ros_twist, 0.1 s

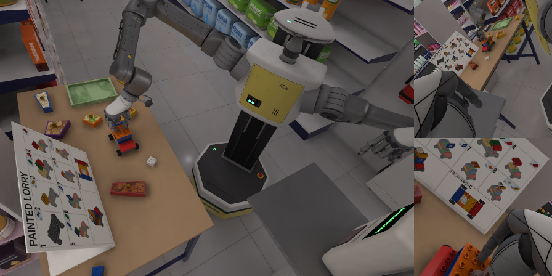R 513 -462 112, -1 0 -100, 90 -44 -1, 6, tips 16 35 134, 17 66 135, 7 47 80, -11 43 71. L 267 400 378, 0 0 -100, -42 91 0, 55, tips 11 -2 134, 16 -100 136, 7 -47 80, -11 -44 71. Base. Camera 923 55 867, -60 -20 -77, -49 86 16

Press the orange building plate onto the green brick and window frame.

right_twist: {linear: {x: 0.004, y: 0.003, z: -0.001}, angular: {x: -0.08, y: -0.15, z: -0.03}}
right_gripper: {position: 0.000}
right_thumb: {thumb_x: 0.005, thumb_y: 0.024, thumb_z: -0.009}
right_index: {index_x: 0.004, index_y: -0.023, index_z: -0.005}
right_middle: {middle_x: 0.000, middle_y: -0.001, middle_z: -0.015}
right_ring: {ring_x: 0.000, ring_y: 0.000, ring_z: -0.011}
left_twist: {linear: {x: 0.004, y: -0.002, z: 0.000}, angular: {x: 0.00, y: 0.00, z: 0.00}}
left_gripper: {position: 0.055}
left_thumb: {thumb_x: 0.000, thumb_y: 0.000, thumb_z: 0.000}
left_index: {index_x: 0.000, index_y: 0.000, index_z: 0.000}
left_middle: {middle_x: 0.000, middle_y: 0.000, middle_z: 0.000}
left_ring: {ring_x: 0.000, ring_y: 0.000, ring_z: 0.000}
cmd_vel: {linear: {x: 0.000, y: 0.000}, angular: {z: 0.00}}
